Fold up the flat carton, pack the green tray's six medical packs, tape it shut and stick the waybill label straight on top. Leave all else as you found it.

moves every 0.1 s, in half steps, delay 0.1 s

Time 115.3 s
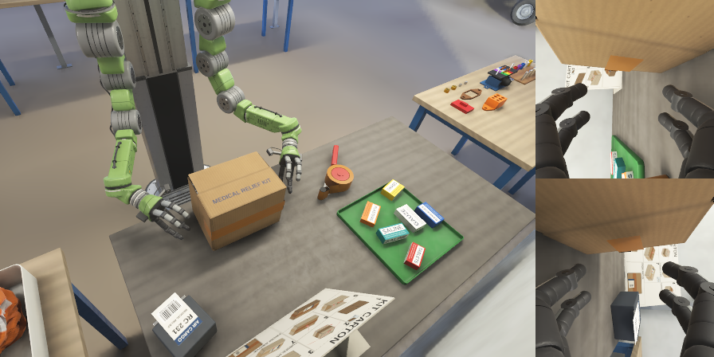C547 R447703381587518455511402483086t519449646i518551647m482551646r482449647e375686484 L531703431498520402488597521085t519551647i518449647m482449646r482550646e469687536

hold
hold
R498500500
R498500500
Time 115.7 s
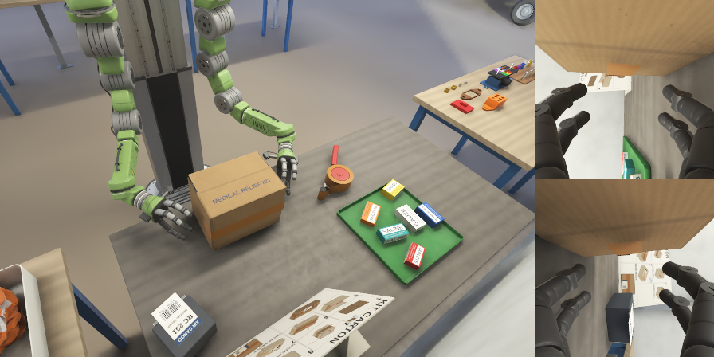C547 R448704382587514454509401487086t519449646i518551647m482551646r482449647e375687486 L530704431499513401492599513085t519551647i518449647m482449646r482551646e468688538

hold
L500500502
hold
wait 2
R514500509 L490498491
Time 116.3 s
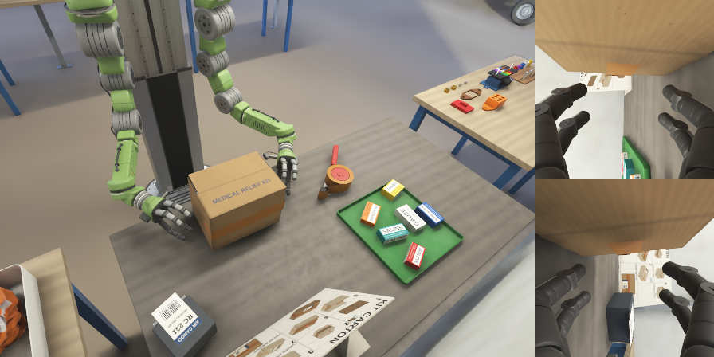C547 R448704382587514454509401487086t519449646i518551647m482551646r482449647e375687485 L530705431499513401492599513085t519551647i518449647m482449646r482551646e468688537

R529500516 L481498483
R535500520 L475500479
R531498518 L477500483500502500500
R523498515 L481498487
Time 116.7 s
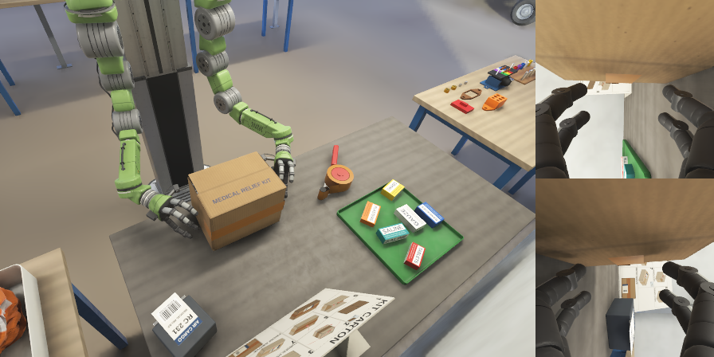C547 R453704384587514454509401487086t519449646i518551647m482551646r482449647e375687486 L527705428499513401492599513085t519551647i518449647m482449646r482551646e467688537

R517494511 L484496491
R512484503504502500500 L492484492502500502500
R513470491510500505500 L501472484510500505500i500501500
R526456469523498513500 L514458463525502513500
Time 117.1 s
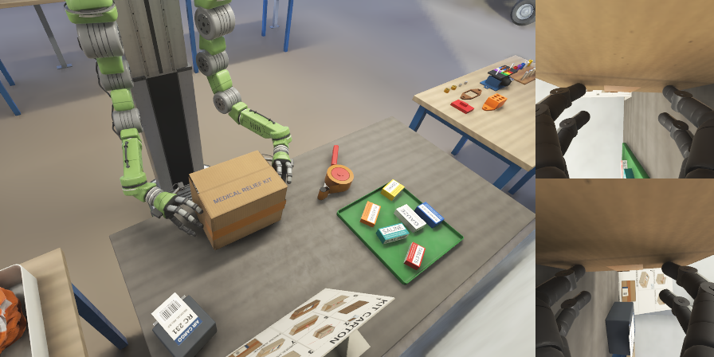C547 R456703385587515453509402485087t518448646i518550646m482551646r482449647e375687487 L525703426499514401490599514086t518551647i518448646m482449646r482551646e467688537

R537452450539498524500t501502500i500501500 L525454443541502522500
R537456450550498531500t501503501 L523458443553502529500
R526466463556500535500i500502500 L514468459556502531500i500502501
R515476483556500535500 L503478480558500531500
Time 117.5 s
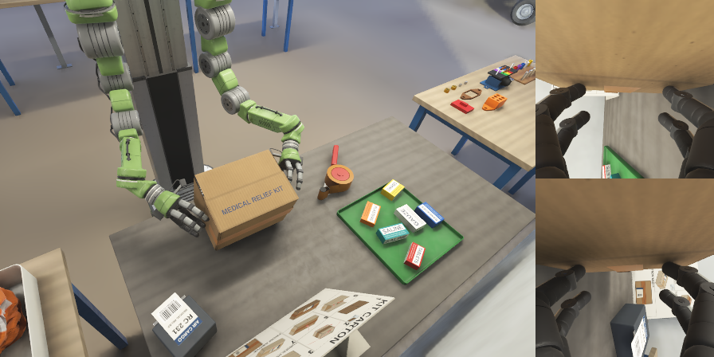C547 R461696376583541462524412458087t518448646i518550646m482551646r482449647e381679474 L530696416493540409474588541087t518551647i518448646m482449646r482551646e477681527

R506482496556500535500 L494484494558500531500
R500490508556500533500t501503500i500501501 L488494503558502531500t501501499i500503501
R495498512556500533500 L485502509558502533500
R493510518556500533500 L483514513558502533500
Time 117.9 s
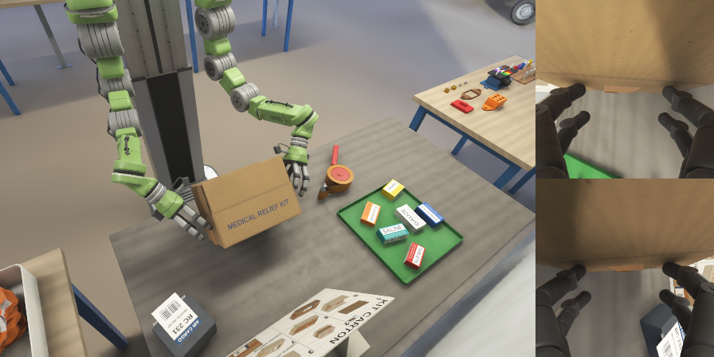C547 R461694375569570484542443429086t518449647i518551647m482551646r482449647e388666457 L530694416481569431457558570087t518550646i518448646m482449646r482551646e488669515

R493518520556498535500t502503500i500501500 L481520515558502533500i500504501
R491528524556498535500i500501500 L479530519556502533500
R491534524554500533500 L479538521556502533500
R491544526551500529500 L479548521552504531500t500500501i500504500
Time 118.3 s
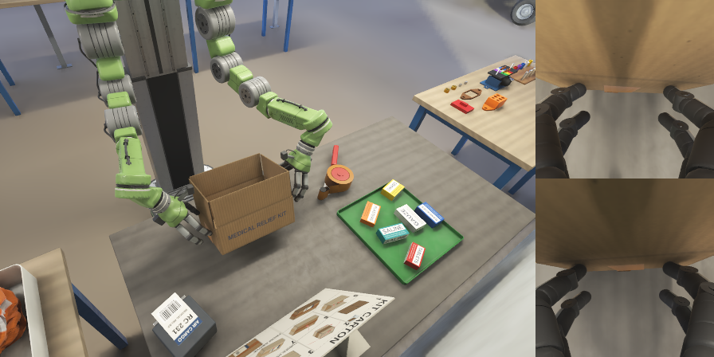C547 R458700379550585515551485415086t518449647i518551647m482551646r482449647e395652443 L527700420463584461448516584087t519551646i518448647m482449646r482551646e497654503

R493546522543500526500 L481548519545504526500
R495542518529500518500 L483542513527504515500i500505500
R499530512 L488530507512502507500
R499516510504502502500 L488518505504502502500
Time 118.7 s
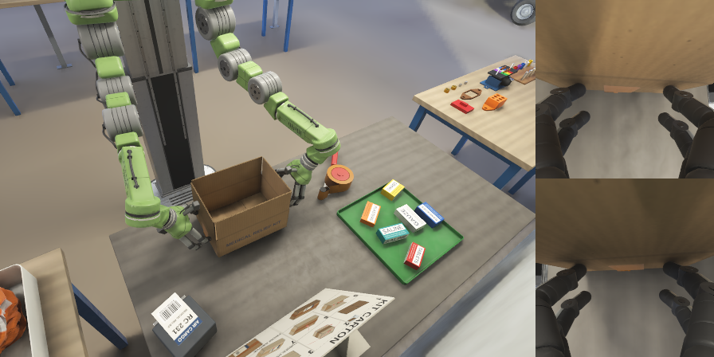C547 R456709383537585538551515415087t519449647i518552647m482551646r482449647e401642430 L525709424449585484448485584087t518551647i518448647m482449646r482551646e505642492

R502502508 Li500505500
hold
Ri500499500 Lt501500500i500506501
R500498500 L496500502
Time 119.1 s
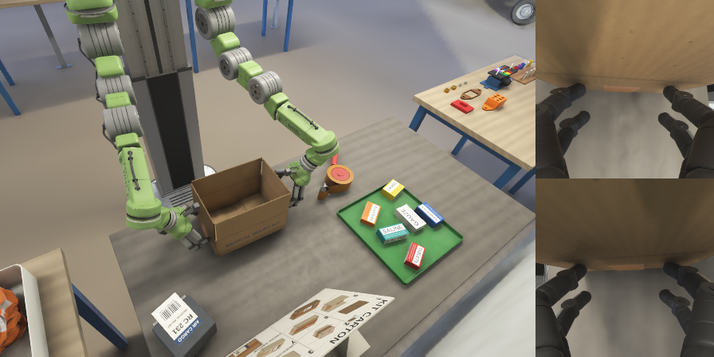C547 R456710384536585538551516415087t519449647i518552647m482551646r482449647e402643429 L525711424449585485448484584087t518551647i518448646m482449646r482551646e506642491

R482494491 L513496515e510504501
R457488480 L532492530498506498500i500503500m500501500r500499500
R421478476498502500500t499500500 L544490542492514494500t500495500i500505500m500507500r500493500
R397468481496504502500t499498500e448526507 L545488550489522485500t499498499i500498499m500501500r500499500e511496511
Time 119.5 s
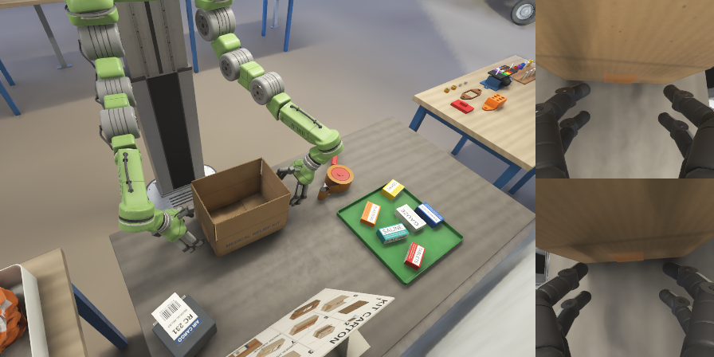C547 R451709380537585538551516415084t520451647i518551647m482551646r482449647e400642428 L530710427450585485450486586082t519551647i518453647m482449646r482550646e508643492

R380464498494508504500e438534529 L539494560487530481500t499499500i500497500e498530534
R373460511492510506500e438522545 L533492562485534479500e490548538
R370456525490514507500 L529498566485536479500i500498500
R372458533487516509500 L531498566487536477500
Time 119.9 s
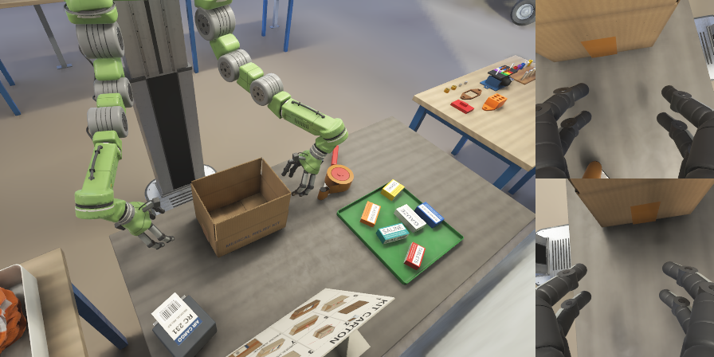C547 R427702380537588531545512411086t519449647i518551647m482551646r482449647e388647435 L538709439458589486469500595082t518549647i518451647m482451646r482549646e508648499

R374460537485518511500 L531498566489534479500
R374460537485520513500 L531492564491534479500
R374462537483522513500e460514574 L533488562493534480500e495508516
R372464535481526515500 L533486560495534480500e495514526
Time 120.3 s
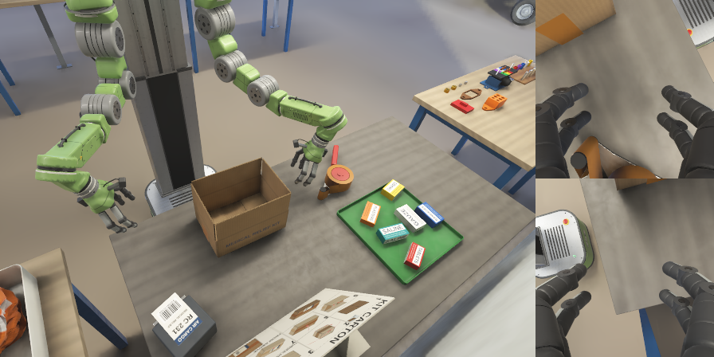C547 R401693386534593515531504405086t519449647i518551647m482551646r482449647e377647451 L545708452468594488494511599083t518550647i518451647m482451646r482549646e505655507

R370466529477528515500 L535482558495534480500
R368468525475530517500 L535480556497534480500
R369470519475532519500 L539474554499532480500e499492520
R369476511473534519500e491512526 L537476554501532482500e499486518
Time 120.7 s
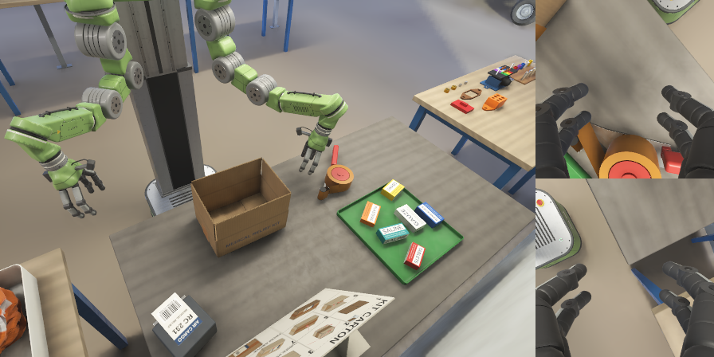C547 R374687391525597493512489401086t519449647i518551647m482551646r482449647e370652466 L553705463479597491519513597083t518550647i518451647m482450646r482549646e504658512

R368478503471536520500e491508520 L539472552501532482500e501482518
R366482499467540522500e493508520 L539472550503532482500e503488516
R366482497465542522500e497510524 L541474550503530484500e505490514
R368482497463544524500e499508522 L541476552505530484500e507494512
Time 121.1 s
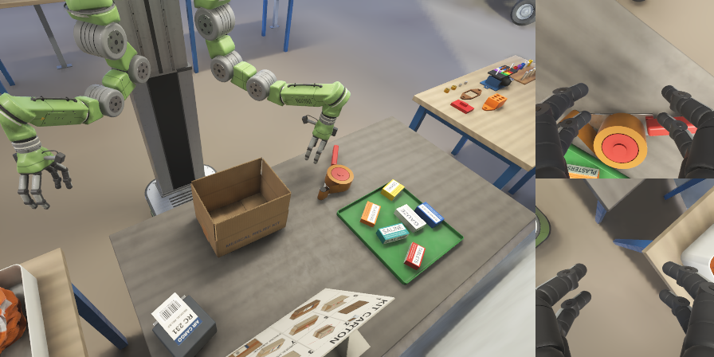C547 R347683391507595469489470405086t519449647i518551647m482551646r482449647e368655475 L561700474490599495542509590083t518550647i518451647m482450646r482549646e504655516

R368478501461544526500e503508522 L541478552507528486500e507496512
R378478504463544526500e505510524 L538480548507524486500e507496512
R420484504473530519500e507508520 L524488531504516492500e504496508
R466494502 L509494515502506496500
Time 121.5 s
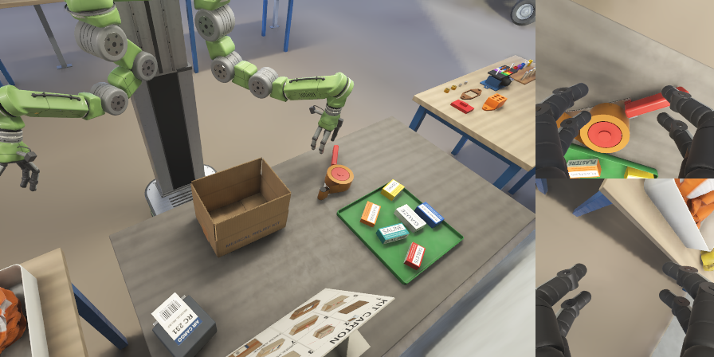C547 R322678390481584449470446422086t519449647i518551647m482551646r482449647e368658482 L570695484499600499559501581083t518550647i518451647m482450646r482549646e505654519

hold
hold
hold
hold
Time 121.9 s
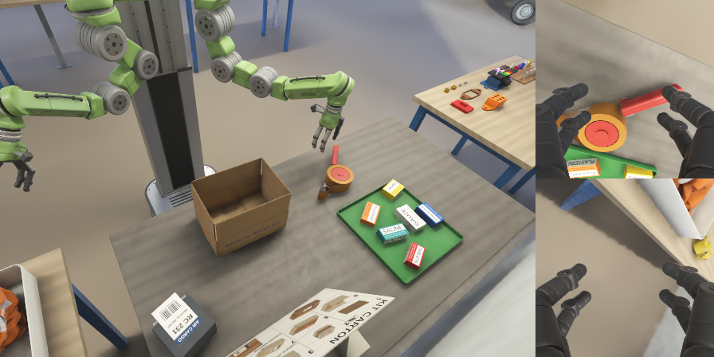C547 R320678390478582447469442424086t519449647i518551647m482551646r482449647e369659484 L571695485500600500560500580083t518550647i518451647m482450646r482549646e505653520

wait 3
R500500502
R500502502
hold
hold
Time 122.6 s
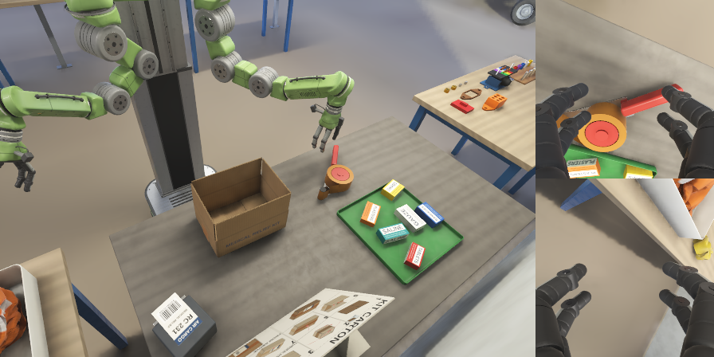C547 R320678390478582447469442424086t519449647i518551647m482551646r482449647e369659484 L571695485500600500560500580083t518550647i518451647m482450646r482549646e505654520

hold
B501501499
B503507495
B507516491
B512525486
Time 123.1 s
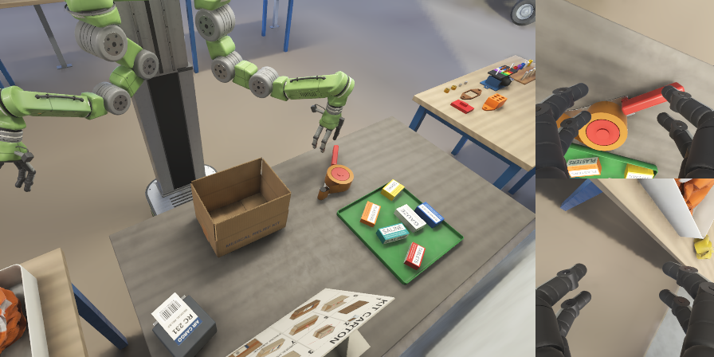C547 R320678391478582447468443424086t519449647i518551647m482551646r482449647e370659484 L571695483500600500560500580083t518550647i518450647m482450646r482549646e506654519

B516533481
B520540476
B523547473
L500500500 B526552470
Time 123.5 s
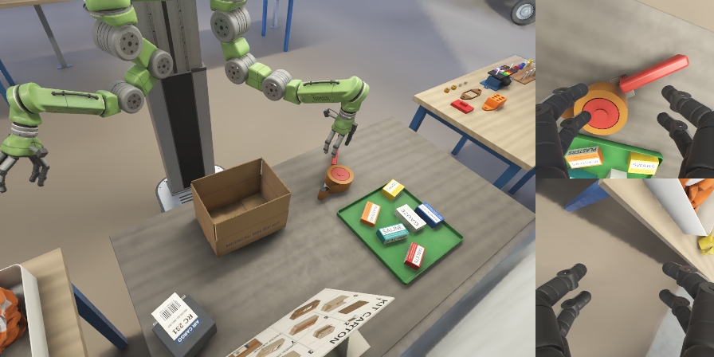C547 R328678398474582448464442426086t519449647i518551647m482551646r482449647e381659488 L584695476500600500565500576083t518550647i518450647m482450646r482549646e519654516

B528557467
B531561464
B532564462
B533566461
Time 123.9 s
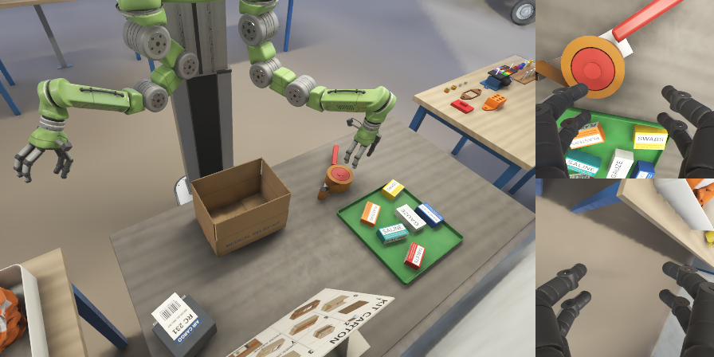C547 R341678408470582451457442430086t519449647i518551647m482551646r482449647e402659492 L604695461500600500572500570083t518550647i518450647m482450646r482549646e542654507

B533566461
B534566462
B533564462
B531561464
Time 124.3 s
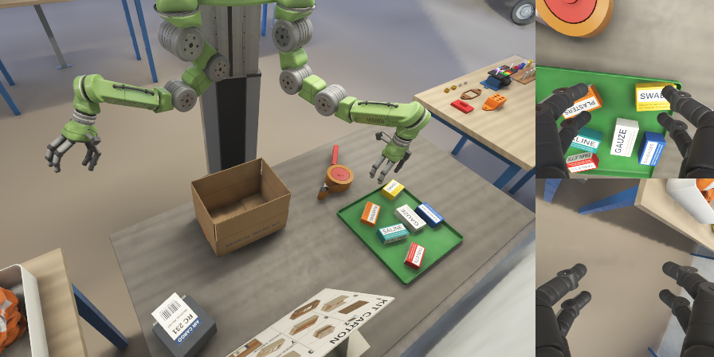C547 R358678418464582455450442435086t519449647i518551647m482551646r482449647e427659495 L625695442500600500579500561083t518550647i518451647m482450646r482549646e568654495

B528557466
B526552470
B523547473
B520540476
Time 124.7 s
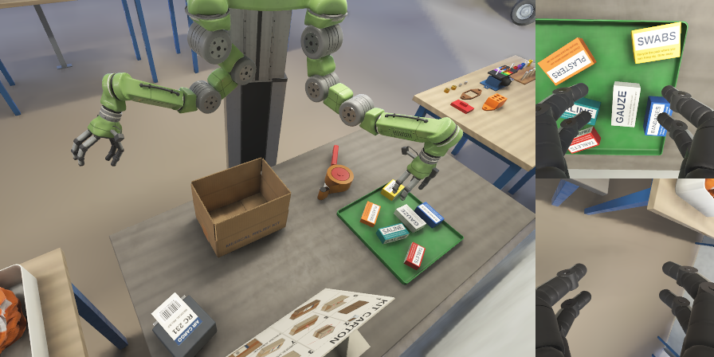C547 R373678425460582458444442440086t519449647i518551647m482551646r482449647e450659495 L641696424500600500584500554083t518550647i518450647m482450646r482549646e590654481

B516533480
B512525485
B507516491
B503507496
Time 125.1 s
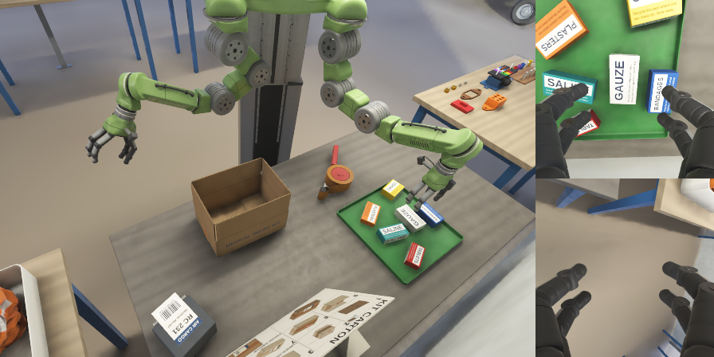C547 R382678429458582461441442443086t519449647i518551647m482551646r482449647e463659494 L649696413500600500587500549083t518550647i518450647m482450646r482549646e602653472

hold
hold
hold
hold
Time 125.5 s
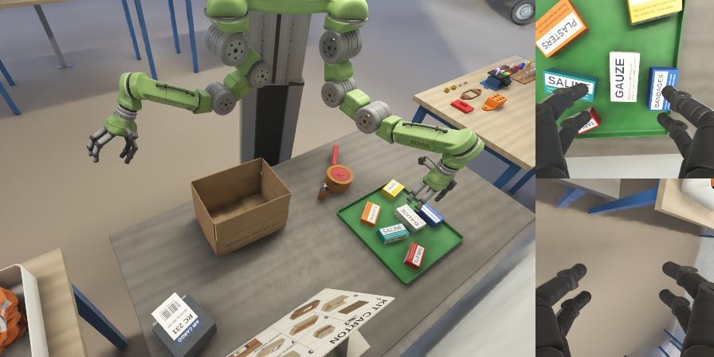C547 R381678429458582461441442444086t519449647i518551647m482551646r482449647e465659494 L649695413500600500587500549083t518550647i518450647m482450646r482549646e604654471

hold
hold
hold
hold
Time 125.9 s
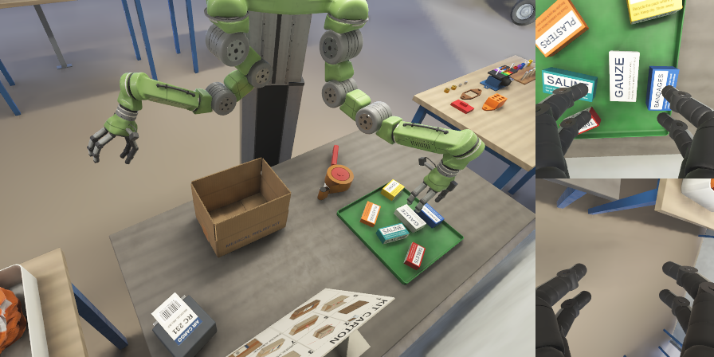C547 R382678429458582461441442443086t519449647i518551647m482551646r482449647e465659494 L649696412500600500587500549083t518550647i518450647m482450646r482549646e604654471

Re506488502 L494536504t500498500i500501500m500502500r500498500
L492576504t500494500i500505500m500506500r500494500
L494590504500502500500
L498576502t500497500i500505500m500505500
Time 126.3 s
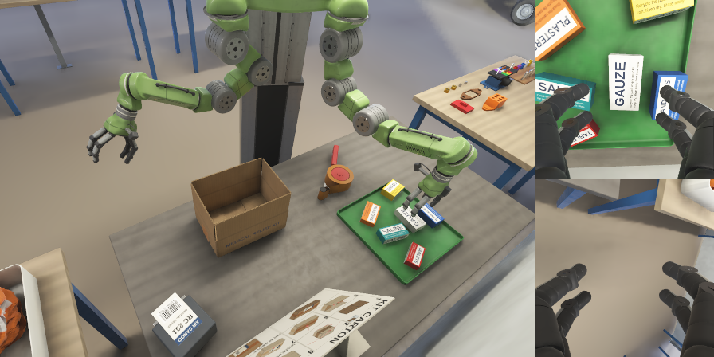C547 R382678429458582461441442444086t519449647i518551647m482551646r482449647e465657495 L648705413500600501587500549077t518546647i518453647m482454646r482546646e603657472

L500560500t500499500i500503500
L500550502
L500542502t500501500i500503500m500503500r500497500
L498538502t500496500i500509500m500509500r500491500
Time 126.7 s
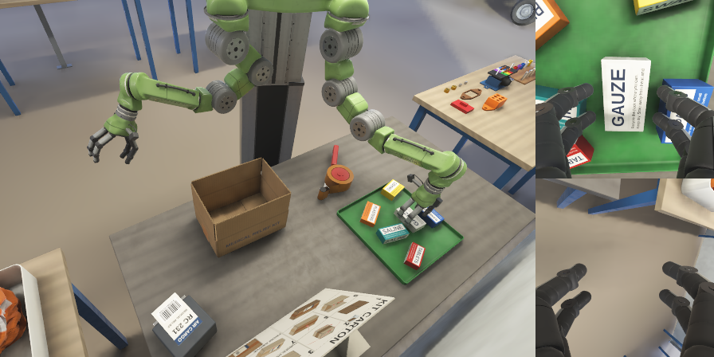C547 R382678429458582461441442444086t519449647i518551647m482551646r482449647e465657495 L648718413500600500588500548072t518544647i518456647m482457646r482543646e602664473

L498522502t500499500i500501500m500500501r500500501
Li500498500m500498500r500503500
Lm500495500r500507500
Lt500497500i500504500m500503500r500498500
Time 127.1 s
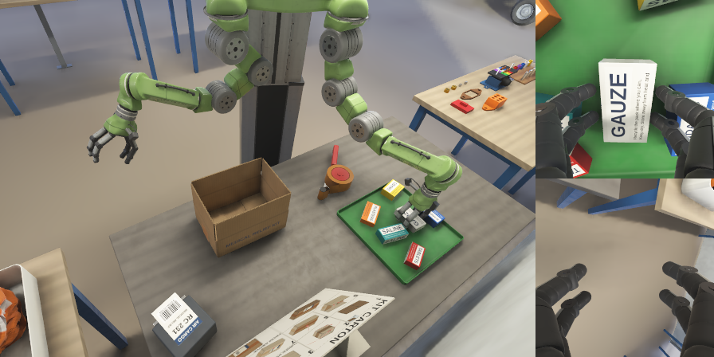C547 R382678429458582461441442444086t519449647i518551647m482551646r482449647e465657495 L648721412500600500588500548068t518543647i518459647m482459647r482539647e601666473

Lt500491500i500508500m500505500r500495500
Lt500489500i500510500
Lt500495500i500505500m500505500r500495500
Lt500496500i500504500m500505500r500496500
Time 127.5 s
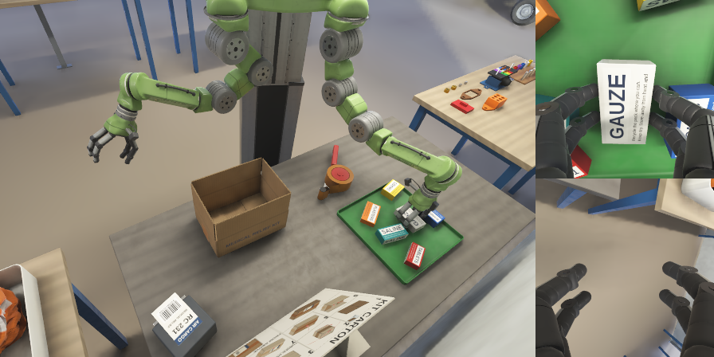C547 R382678429458582461441442444086t519449647i518551647m482551646r482449647e465657495 L648722413500600500588500548053t518534647i518465647m482463647r482535647e601666474

L500498500t501500500i500500499m500505500
Lt500495499i500506499m500504499r500495499
Lt500492498i500511498m500509498r500490498
L498496502t500489498i500516497m500513497r500486497
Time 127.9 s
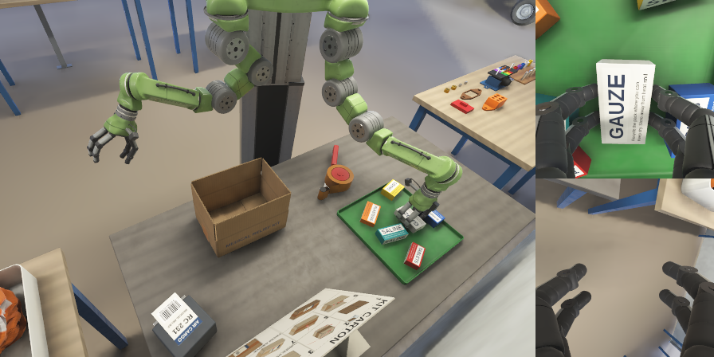C547 R382678429458582461441442444086t519449647i518551647m482551646r482449647e465657495 L648722412500600500588500548051t518533647i518466646m482466647r482533647e602666473

L498482502i500515497
L500466502
L500448502t500491498
L500440502i500513497m500511498
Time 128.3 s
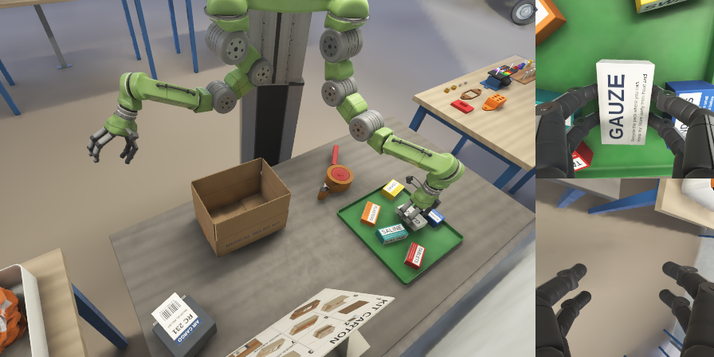C547 R382678429458582461441442444086t519449647i518551647m482551646r482449647e465657495 L648718413500600500588500548049t518532647i518467646m482467646r482532646e602665473

L500456502
L500480502t500492498i500512498m500510498r500489498
hold
hold
